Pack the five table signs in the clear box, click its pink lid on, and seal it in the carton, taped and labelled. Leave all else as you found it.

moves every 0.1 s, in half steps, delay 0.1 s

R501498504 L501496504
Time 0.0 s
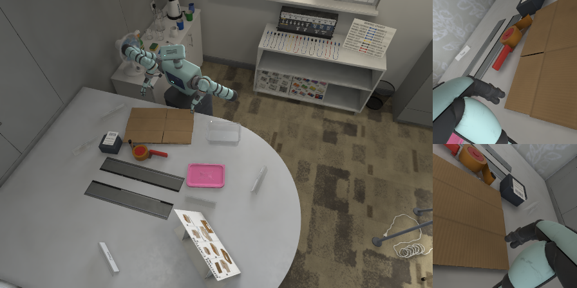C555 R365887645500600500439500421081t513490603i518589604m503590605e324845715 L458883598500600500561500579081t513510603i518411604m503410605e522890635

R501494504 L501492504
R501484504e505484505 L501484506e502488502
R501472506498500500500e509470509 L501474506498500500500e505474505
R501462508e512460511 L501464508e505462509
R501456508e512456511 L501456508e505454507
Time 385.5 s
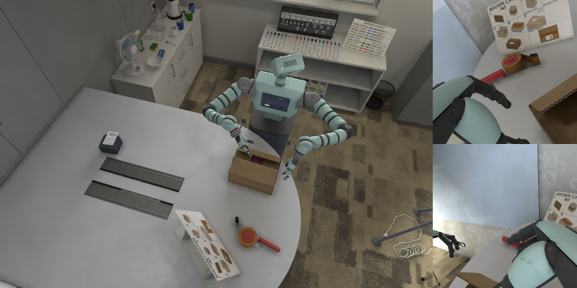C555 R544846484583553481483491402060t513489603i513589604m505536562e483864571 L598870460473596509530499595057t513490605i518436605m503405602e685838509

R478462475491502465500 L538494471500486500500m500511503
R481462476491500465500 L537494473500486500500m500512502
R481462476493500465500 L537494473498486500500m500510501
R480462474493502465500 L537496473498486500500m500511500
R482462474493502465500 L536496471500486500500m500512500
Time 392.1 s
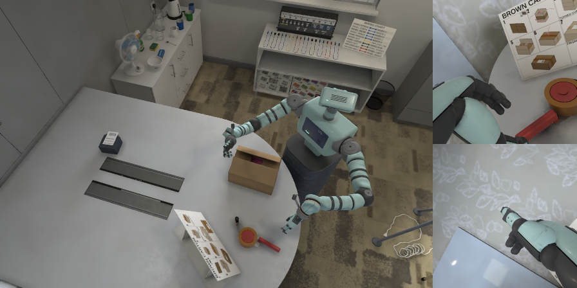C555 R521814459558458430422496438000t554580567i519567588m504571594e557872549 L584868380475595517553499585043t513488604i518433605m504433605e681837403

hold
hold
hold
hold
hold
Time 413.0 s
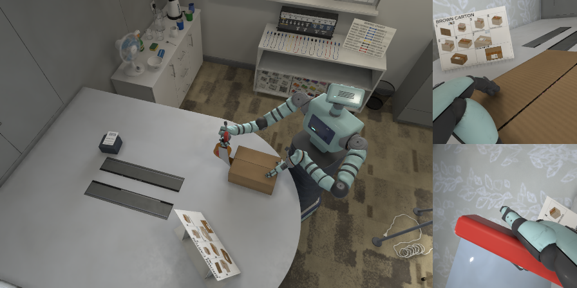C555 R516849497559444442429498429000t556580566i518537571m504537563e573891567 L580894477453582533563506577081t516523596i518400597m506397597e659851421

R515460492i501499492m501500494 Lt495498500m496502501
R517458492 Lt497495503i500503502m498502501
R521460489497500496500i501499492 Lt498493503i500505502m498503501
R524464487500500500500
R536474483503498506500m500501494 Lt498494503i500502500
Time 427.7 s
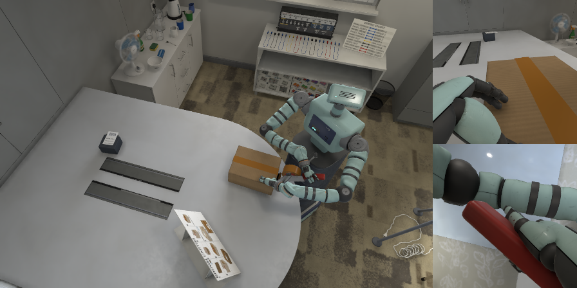C555 R641885447555563445465458416000t554583564i518534567m504534563e577883546 L572892461505574567599503490065t513499604i518422606m504422605e665859418

R541458488494500483500e528510470
R539438487494500487500
R529420488497500490500 Lm492495501
R515408490499500492500
R496404499497500492500e490446471
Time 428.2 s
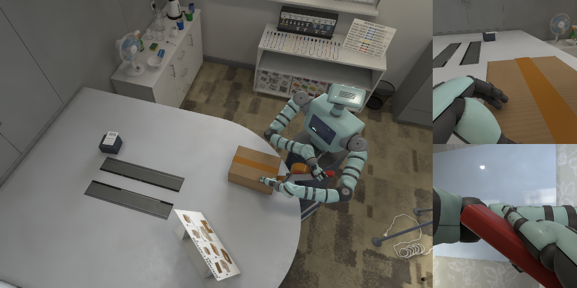C555 R651866443565550442458459419000t555582565i518534567m504534562e584883537 L573892461504574567599503490065t513499604i518422606m503422606e665859418

R479402509497500492500 Lm492496500
R467402513497500492500e471436494
R465410513497500492500e460420503
R477444509e470438504
Re488472502
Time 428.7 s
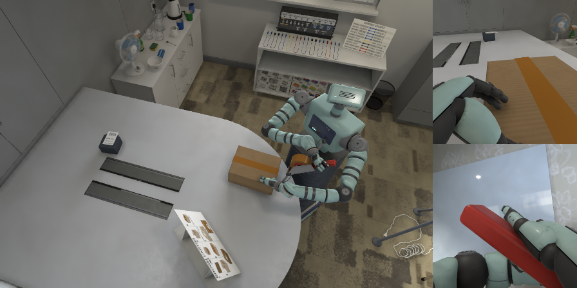C555 R646844446568542440455460420000t555581565i518534567m504534562e578869535 L572892461505574567599503490065t513499604i518422606m503422605e665859418

hold
hold
R482494504502500500500 L502492500t500497500i500502500m496501501
R465488513500500498500 L504472499t500491500i500508500m499508501
R437480525497500494500 L504464501t500489500i500511500m502511500
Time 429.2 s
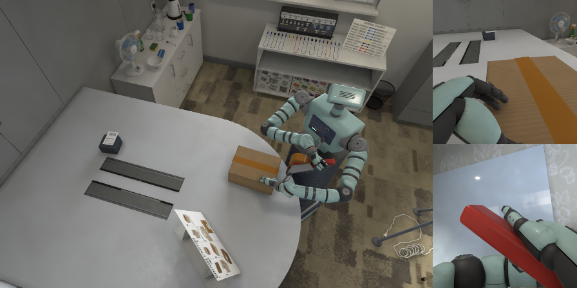C555 R642843446569540440454461420000t555581565i518534567m504534562e575867538 L573890460506574567599501490060t513496604i518425606m500423606e665857418

R416472538497500490500 L510464503t500495500i500504500m503506500
R411468544497500490500 L515466504t500496500i500504500m502505500
R411468544496500488500 L518468502498500500500t500494500i500504500m501503500
R414470536496500486500 L518468500494500501500t500499500i500502500
R414472524494500487500 L517464494492502501500t500495499i500504499m500503499
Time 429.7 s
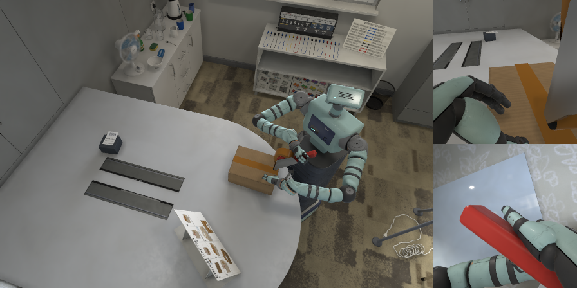C555 R617835456574527438448464422000t555581565i518534567m504534561e564865558 L576881459506576565600501490042t513487605i518433606m504432606e669851416

R419478513494500485500e477472556 L519460489486502504500t500501500i500499500m500501500
R424480506494502483500e484476543 L520454487481502507500i500499500
R433480499491504481500e491486525 L522448487477504507500m500499500
R440482492491504479500e496494513 L524444485471504508500
R444484487491504479500 L528440484467504509500
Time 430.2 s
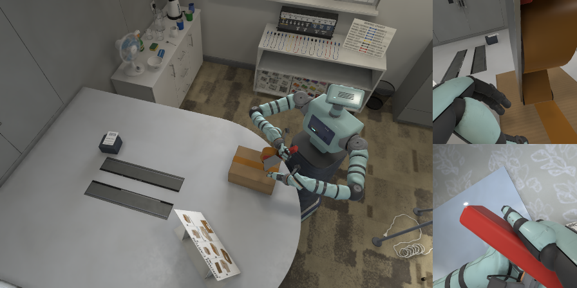C555 R596829456576507435440469426000t555581565i518534567m504534561e560862567 L581869454502587549599504487042t513488604i518433605m504433605e675839414

R446486485491504479500 L528440484467504509500e522442501
R446486485489506477500 L528440484465506509500e523444503
R444486485489506477500i501499494 L528440484465506509500
R443486483491504477500 L526442482467504509500
R443484483491504477500 L526440482465504511500
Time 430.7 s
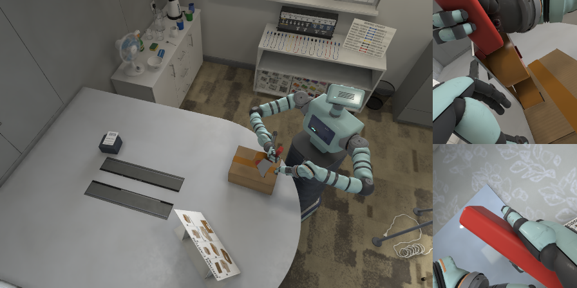C555 R581826451573484433432475431000t555581566i518534567m504534561e560862566 L588855449496598521598508482042t513488605i518433605m504433605e681827414

R447484485491506479500 L524440487465504511500
R454486486493506481500i500499494 L522444495465504509500
R462488489494504483500 L515446504465506509500
R469488492494502487500 L504446516465506509500
R475490493497502492500 L494450529465504509500
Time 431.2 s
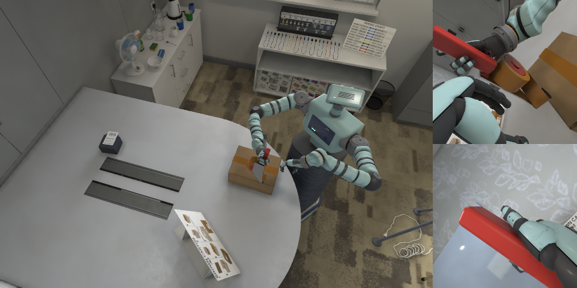C555 R566822446565463434425485435000t555581566i518534566m504534561e561856562 L592838445486598484596510473042t513488605i518433605m504433605e685816417

R481492496499502494500 L487454538465504511500
R490492499m501501494 L480456547465504511500
R496494503 L475456556465504511500
R498494502 L474456558465504511500
R498494502m500501493 L474458558465504511500
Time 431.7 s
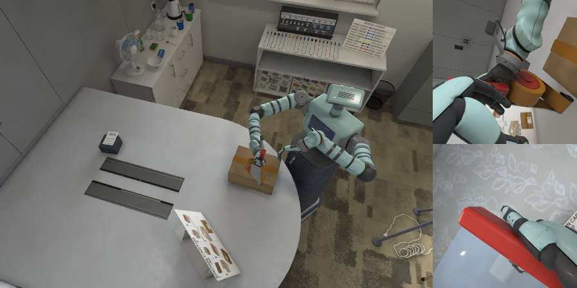C555 R562822445563460434424486436000t555581566i518534566m504534561e561854560 L585826457475585454594509467042t513488605i518433605m504433605e675805425

R498494502 L473458556465504511500
R500494500 L473458554465506511500
R500494500 L475458554467506511500
R500494500 L475460554467504511500
R500494500 L475460554465504511500
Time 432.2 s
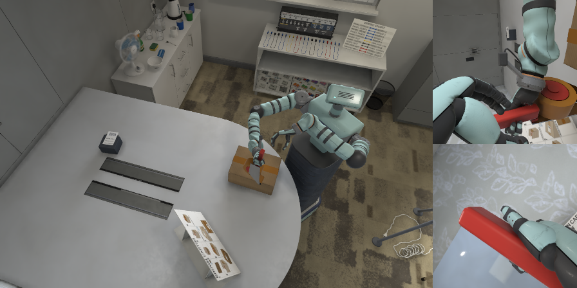C555 R560821445563460434424486436000t555581566i518534566m504534560e561852560 L577816469467566432592506461042t513488605i518433605m504433605e665798436

R500494500 L475460554465504511500
R500492500 L475460552465506511500
R500492500 L474462544467506511500
L470476518473504510500
R502496500 L468490486481502507500
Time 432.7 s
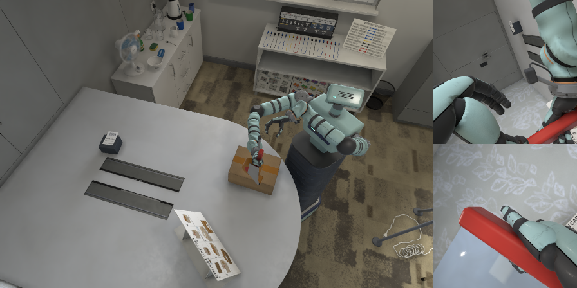C555 R559821445563460434424486436000t555581566i518534566m504534560e561850559 L567804482459536416590500456042t513488605i518433605m504433605e654792453

L465504448490502503500
L463516424496502503500
L479512446
L498502482
hold
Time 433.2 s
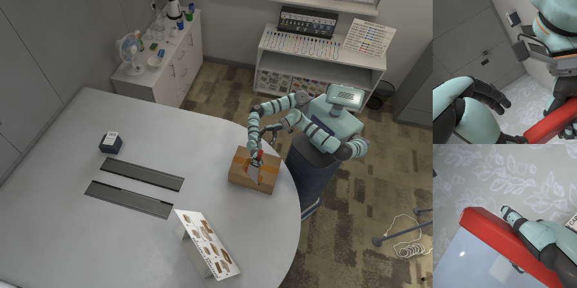C555 R558821444563460433424487436000t555581566i518534566m504534560e561850559 L559807469457531415589500455042t513488605i518433605m504433605e652798447

hold
hold
hold
R506496499
R510496499
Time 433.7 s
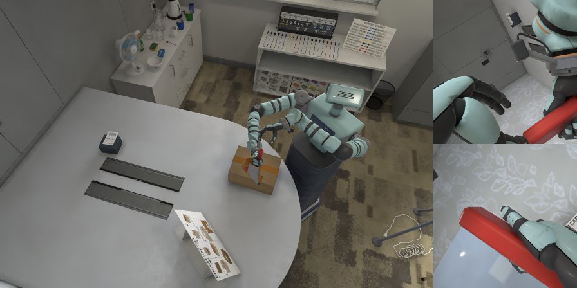C555 R559821445563460434424486436000t555581566i518534566m504534560e561850559 L559807470457531415589500455042t513488605i518433605m504433605e652798447

R512494498 L504498501
R510494501
L505496503
hold
hold
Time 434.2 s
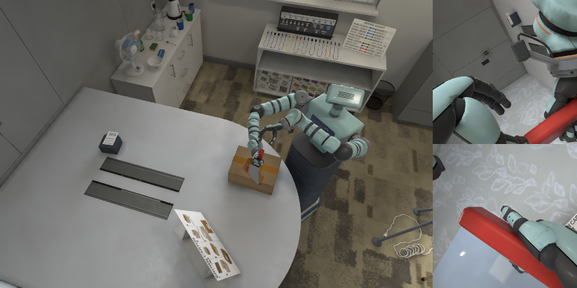C555 R560820445563460434424486436000t555581566i518534566m504534560e561851559 L559807470457531415589500455042t513488605i518433605m504433605e652798447

hold
B500497501
B500492502
B501487503
B501482504
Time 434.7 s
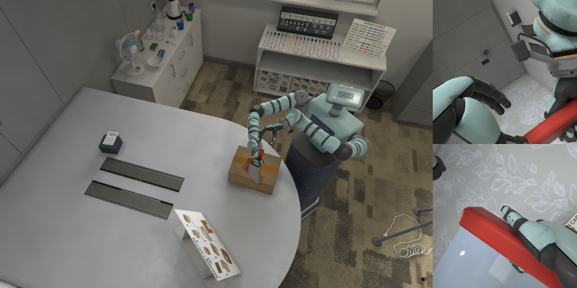C555 R559821445564460434425486436000t555581566i518534566m504534560e559851561 L559807471458531415590500455042t513488605i518433605m504433605e651798450

B501478504
B501474505
B501469507
B501465508
B501461509
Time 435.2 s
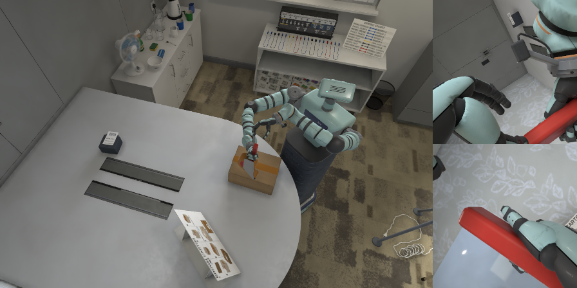C555 R551821456565460435426486434000t555581566i518534566m504534560e549851571 L550807482460531414591500458042t513488605i518433605m504433605e644798462

B502457509
B502453510
B502450511
B502447512
B502444512
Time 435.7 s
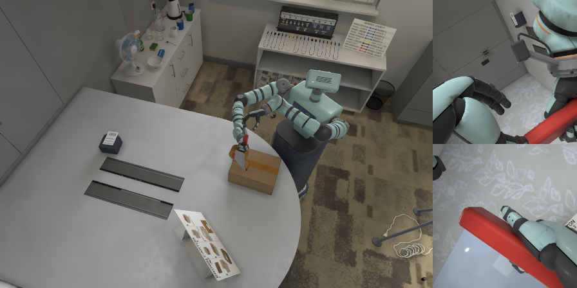C555 R538821472568460438429486431000t555581566i518534566m504534560e531851587 L536807498463531412592500461042t513488605i518433605m504433605e630798482

B502441513
B503438514
B503435514
B503434514
B503432515
